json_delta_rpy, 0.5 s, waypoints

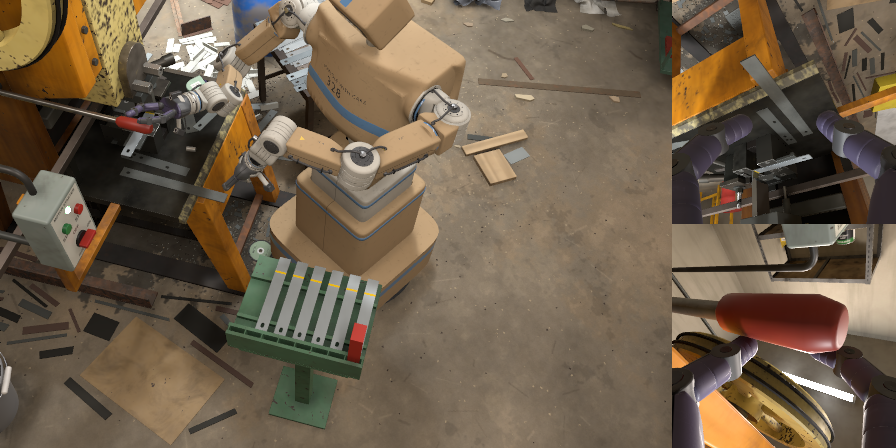R 593 -276 354, 95 -5 30, -4 95 30, 37, tips 0 -27 146, 0 26 147. L 461 -65 175, 13 -45 -88, 99 11 10, 46, tips 0 32 146, 0 -31 146. Base. Camera 1111 885 1655, -42 -37 -83, -71 70 5

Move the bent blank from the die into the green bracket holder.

{"right": {"position": {"x": -65.7, "y": -20.7, "z": -17.9}, "rotation": {"roll": 15.3, "pitch": 0.6, "yaw": -7.3}, "thumb": {"thumb_x": 0.0, "thumb_y": 0.3, "thumb_z": -0.5}, "index": {"index_x": 0.0, "index_y": 0.1, "index_z": -0.1}}, "left": {"position": {"x": -0.3, "y": 0.2, "z": 0.5}, "grip": 0.37, "thumb": {"thumb_x": 0.0, "thumb_y": -0.2, "thumb_z": 0.0}, "index": {"index_x": 0.0, "index_y": -0.3, "index_z": 0.1}}}
